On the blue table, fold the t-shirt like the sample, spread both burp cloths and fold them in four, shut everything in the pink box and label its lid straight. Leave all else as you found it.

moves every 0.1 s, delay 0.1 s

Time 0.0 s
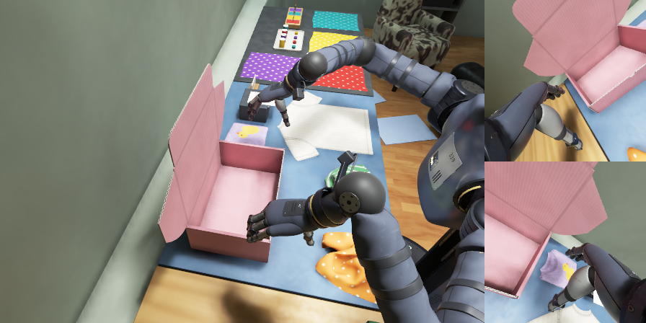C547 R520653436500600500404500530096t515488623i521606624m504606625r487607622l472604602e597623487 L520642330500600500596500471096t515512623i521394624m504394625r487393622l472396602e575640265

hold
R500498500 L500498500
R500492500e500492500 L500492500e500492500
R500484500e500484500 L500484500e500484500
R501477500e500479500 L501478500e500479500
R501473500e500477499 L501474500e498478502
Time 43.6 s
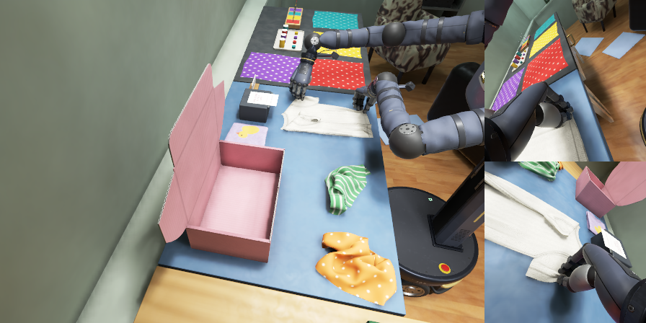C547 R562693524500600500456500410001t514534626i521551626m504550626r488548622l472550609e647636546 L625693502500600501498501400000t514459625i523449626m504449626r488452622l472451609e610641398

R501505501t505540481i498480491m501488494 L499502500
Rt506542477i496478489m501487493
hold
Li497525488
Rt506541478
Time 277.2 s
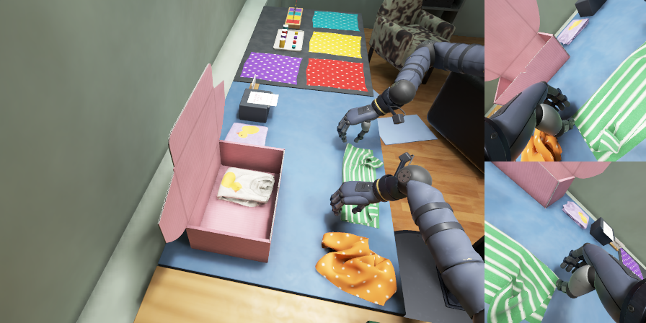C547 R594684447500600500401500516024t515527624i521567626m504567626r488567622l472569609e667637508 L575685375500600500590500456025t515473624i521433625m504433625r488433622l472431609e605634283

R500515500 L501513500
R500514500 L501513500
R500513499 L500513500
R500508499 L500508500
L500502500
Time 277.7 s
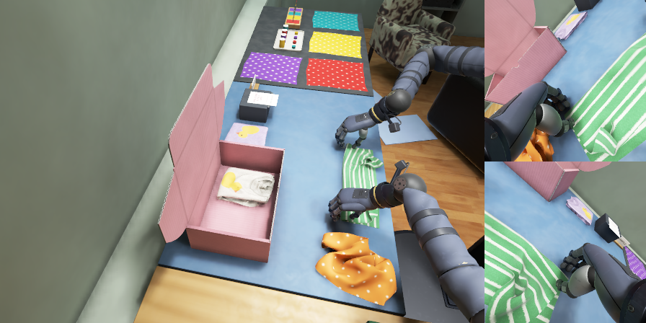C547 R594692447500600500401500517024t515527624i521567626m504567626r488567622l472569609e668640507 L575692375500600500590500456025t515473624i521433625m504433625r488433622l472431609e607637283

hold
R501500500
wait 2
R500501500
R500502500 L500501500
R500503500 L500502500
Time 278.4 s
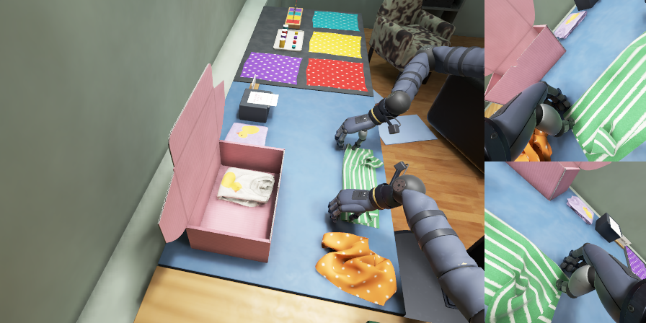C547 R595693447500600500401500517024t515527624i521566626m504567626r488567622l472569609e668640507 L575693375500600500590500456025t515473624i521433625m504433625r488433622l472431609e607638283

R500503500
R500503500 L500502500
R500504500
L500502500
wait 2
Rt500504501i500494500m500494500r500495500l500495500 Lt500496500i500504500m500505500r500505500l500506500
Rt500504501
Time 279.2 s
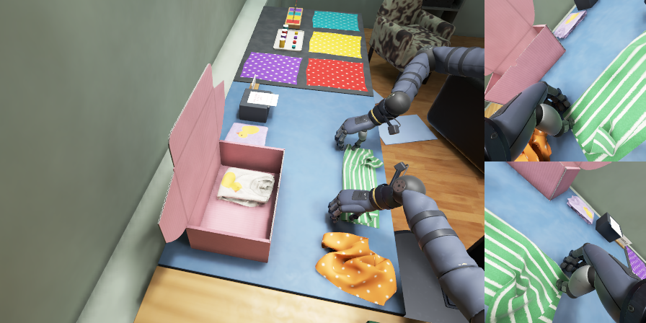C547 R595693446500600500401500516024t515528624i521566626m504567626r488567622l472569609e668641507 L576693375500600500590500456024t515473624i521433625m504433625r488433622l472431609e607638284

R500503501t500505500i500494500m500494500r500495500l500494500 Li500504500m500505500r500505500l500506500
Rt501507499i500494499m500494499r500495500l501494500 Lt500496500i500504500m500505500r500505500l500506500
Rt500508499i500494499m500494499r500495500l501494500 Li500504500m500505500r500505500l500506500
Ri500495500m500494500r500495500l500494500 Lt500496500i500505500m500505500r500505500l500506500
Rt500505500i500496500m500495500r500495500l500495500 Lt500496500i500505500m500505500r500505500l500506500
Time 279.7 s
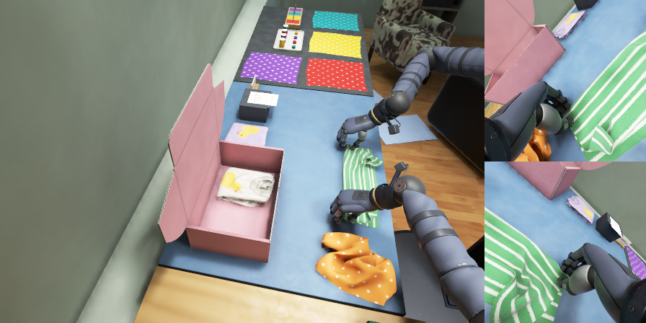C547 R595693447500600500401500516008t515533625i521557625m504557625r488558622l473559609e668641507 L576693375500600500590500456013t515469624i521440625m504441626r488441622l472441610e607638284

Rt500506500i500495500m500495500r500495500l500495500 Lt500495500i500505500m500506500r500505500l501506500
Rt500501500i500494500m500494500r500495500l500494500 L499503500t500494500i500505500m500507499r500505500l501506500
Ri500494499m500494499r500495500l500495500 Lt500494500i500506500m500507499r500505500
R500505500t500504499i500494499m500496499r500495500 L500503500500500499500t500497500i500506500r500505500
Rt502521494i499491497m501495497 Lt500498499i500507498m500502498r500504500
